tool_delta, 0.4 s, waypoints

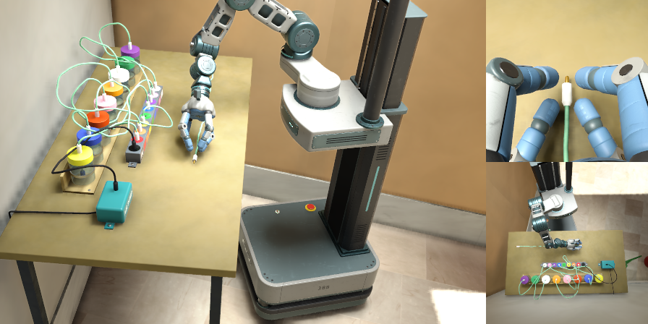R -85 1003 1376, -3 60 -80, -68 57 45, 30, tips 0 -25 158, 25 0 157, 0 25 157, -25 0 157. Base. Camera 1049, 4 61 79, 100 -6 0

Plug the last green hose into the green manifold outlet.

R492508524500500500501t500500500i500500500m500500500r500500501 B500500500
